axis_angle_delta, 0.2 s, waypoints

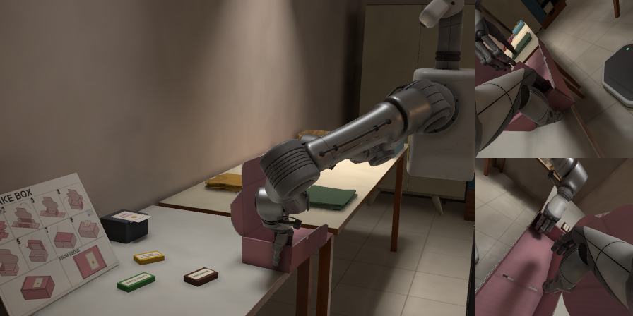R 494 -54 903, 12 2 -99, 18 98 4, 71, tips 11 7 134, 25 94 136, 6 94 135, -12 95 131. L 461 143 811, 12 1 -99, 5 100 2, 24, tips 15 -31 134, 25 -71 136, 6 -71 135, -12 -72 131. Base. Camera -40 1653 1429, 38 -90 -19, -92 -40 2

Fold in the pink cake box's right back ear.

right position: -0.9 -5.1 -0.4; rotation: 0.00 -0.54 -0.84 1.2; gripper: 7.7; thumb: 0.0 -0.3 0.0; index: 0.0 0.3 0.0; middle: 0.0 0.2 0.0; ring: 0.0 0.3 0.0
left position: 0.7 -0.4 -0.1; rotation: 0.69 0.25 -0.68 1.4; gripper: 2.8; thumb: 0.0 0.2 0.0; index: 0.0 -0.1 0.0; middle: 0.0 -0.2 0.0; ring: 0.0 -0.1 0.1
base: 0.0 0.0 0.0
